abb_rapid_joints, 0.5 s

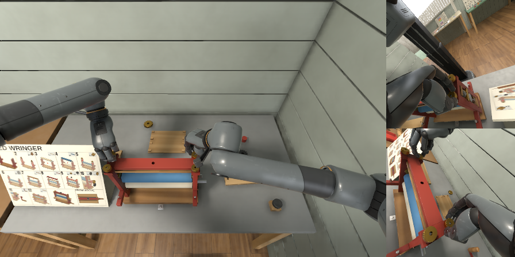R joints 35 46 -66 121 25 -60 46, 477 -8 283, -2 0 -100, 80 60 -1, 17, tips 15 29 123, 25 63 125, 6 61 124, -14 43 56. L joints 52 64 -63 90 110 -98 -125, 478 296 288, 1 -1 -100, 94 35 1, 15, tips 17 -32 123, 25 -61 123, 6 -64 124, -14 -43 56. Torso joints 862. Base. Head 0 50. Camera 129 0 851, 64 0 -77, 0 -100 0
T_ROB_R: MoveAbsJ [35.5,46.5,-66.1,121.0,25.4,-60.3,45.8], vmax, fine, tool0;
T_ROB_R: g_MoveTo 16.5;
T_ROB_R: Set_thumb [15.0,29.4,123.3];
T_ROB_R: Set_index [25.0,63.4,125.0];
T_ROB_R: Set_middle [5.6,61.5,124.4];
T_ROB_R: Set_ring [-13.6,43.3,56.2];
T_ROB_L: MoveAbsJ [52.1,64.1,-62.6,90.0,109.6,-98.3,-125.1], vmax, fine, tool0;
T_ROB_L: g_MoveTo 14.9;
T_ROB_L: Set_thumb [17.3,-31.5,122.6];
T_ROB_L: Set_index [24.8,-61.4,123.2];
T_ROB_L: Set_middle [5.6,-64.4,123.9];
T_ROB_L: Set_ring [-13.6,-42.9,56.4];
Set_torso [861.6];
Set_base [0.0,0.0,0.0];
Set_head [-0.1,50.5];

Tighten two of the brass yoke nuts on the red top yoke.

T_ROB_R: MoveAbsJ [29.4,27.0,-64.7,113.7,0.9,-95.7,84.4], vmax, fine, tool0;
T_ROB_R: g_MoveTo 0.9;
T_ROB_R: Set_thumb [20.5,56.0,113.4];
T_ROB_R: Set_index [24.0,50.7,120.7];
T_ROB_R: Set_middle [5.6,49.9,119.1];
T_ROB_R: Set_ring [-13.4,42.7,56.6];
T_ROB_L: MoveAbsJ [54.7,60.3,-66.4,93.0,99.8,-106.3,-141.6], vmax, fine, tool0;
T_ROB_L: g_MoveTo 0.5;
T_ROB_L: Set_thumb [18.6,-53.9,114.1];
T_ROB_L: Set_index [24.0,-54.5,120.9];
T_ROB_L: Set_middle [5.6,-54.2,119.3];
T_ROB_L: Set_ring [-13.5,-43.0,56.4];
